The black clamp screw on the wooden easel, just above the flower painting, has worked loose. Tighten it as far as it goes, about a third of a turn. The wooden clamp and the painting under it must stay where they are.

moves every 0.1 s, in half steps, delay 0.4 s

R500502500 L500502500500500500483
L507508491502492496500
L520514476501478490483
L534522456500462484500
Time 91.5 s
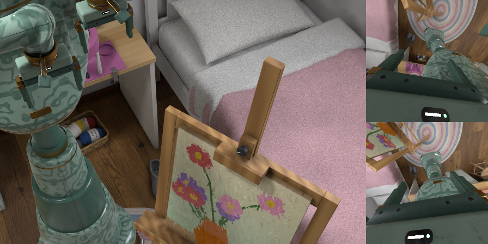C554 R428716428501600500412501453110e365661393 L455711467500600499412499452110e517683496

L546528439500448478483
L555532430497436472500
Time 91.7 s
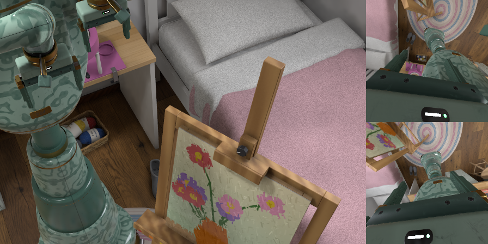C554 R428716428501600500412501453110e365661393 L456711467501600500413501450093e517683496

R498502500 L559534426493430469483
L561536426487428467500
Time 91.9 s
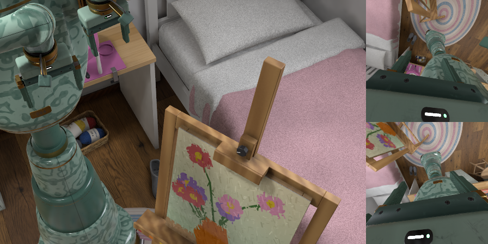C554 R428716428501600500412500453110e365661393 L460713462506600501421506439077e517683495

L563536427483426466500e481468472
L564534431480426464500e475460468
